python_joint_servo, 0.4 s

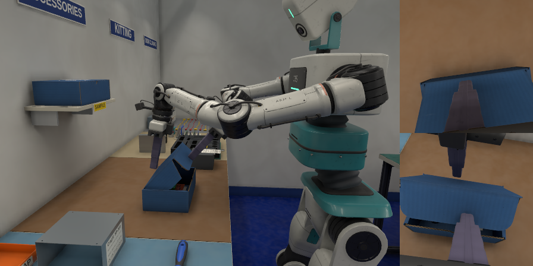R joints 77 17 -90 116 37 -97 95, 485 -15 154, 64 0 -77, 0 -100 0, 0. L joints 72 -2 -57 50 47 -95 42, 618 19 127, 18 0 -98, -1 -100 0, 0. Torso joints 389. Base. Camera 386 946 449, 7 -97 -21, -100 -8 1
right.servo_j([1.336, 0.299, -1.563, 2.023, 0.646, -1.701, 1.657])
right.gripper.move(0.000)
left.servo_j([1.255, -0.043, -0.988, 0.881, 0.814, -1.656, 0.731])
left.gripper.move(0.000)
torso.move(0.389)
base.move(0.000, 0.000, 0.000)

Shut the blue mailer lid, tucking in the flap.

right.servo_j([1.295, 0.300, -1.598, 1.975, 0.593, -1.647, 1.651])
left.servo_j([1.215, -0.020, -0.995, 0.949, 0.804, -1.663, 0.763])
